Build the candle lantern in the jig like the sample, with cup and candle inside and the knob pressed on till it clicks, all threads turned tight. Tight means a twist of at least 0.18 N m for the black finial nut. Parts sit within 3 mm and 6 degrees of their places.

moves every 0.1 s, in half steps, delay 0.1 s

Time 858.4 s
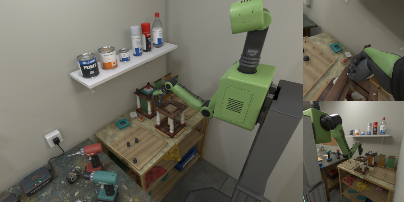C536 R498704525500600500421500561019t515531624i523565625m507565626r490538559e576679472

R502500500500500500500
R500500500
hold
hold
R500510500
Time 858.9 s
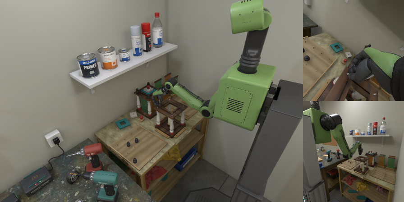C536 R499704525500600500421500561019t515531624i523565625m507565626r490538559e576679472

R502518500
R502518500
R500510500
R500506500
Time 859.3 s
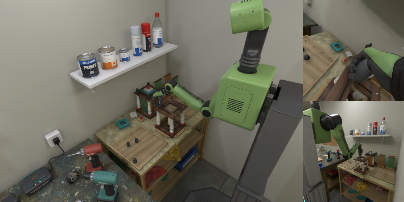C536 R499707525500600500421500561019t515531624i523565625m507565626r490538559e577679472

R500506500
R500506500
R500504500
R500506500
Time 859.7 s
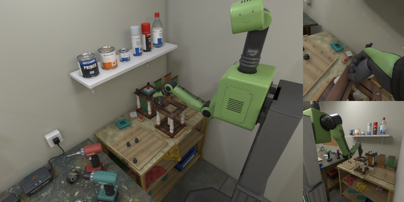C536 R499708525500600500421500561019t515531624i523565625m507565626r490538559e577679472

R500506500
R500504500
hold
R500502500
hold
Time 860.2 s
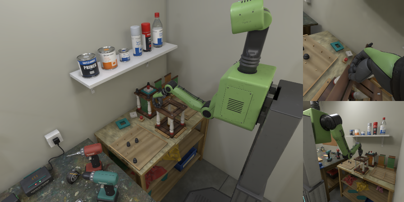C536 R499709525500600501421500561020t515531624i523565624m507566626r490538559e577679472

Rt500510497i499496499m500494498
Rt500503499i500499499m500498499
Rt500499500i500501500m500501500
Rt500498500i500502500m500502500
Rt500497500i500503500m500503500
Rt500496500i500504500m500504500
Rt500490500i500509501m500508500r500501503
Ri500507501r500501504
Ri500504500r500502506
